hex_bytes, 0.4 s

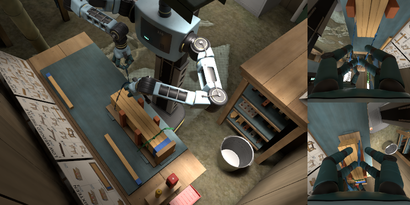R -104 1085 845, 5 99 -11, 89 0 45, 26, tips 19 -21 131, 19 21 131, -19 9 127, -19 -9 128. L -51 1081 701, -31 81 49, -79 7 -61, 26, tips 18 21 131, 19 -21 131, -19 -8 127, -19 9 128. Base. Camera 1414, 4 87 50, 100 -5 0

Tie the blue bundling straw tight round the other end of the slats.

7F170D7BA7666FE448C4E8008008008008008008008008008008008008AD5F5A49947777001C5D800800800800800800800800800800800800800800800
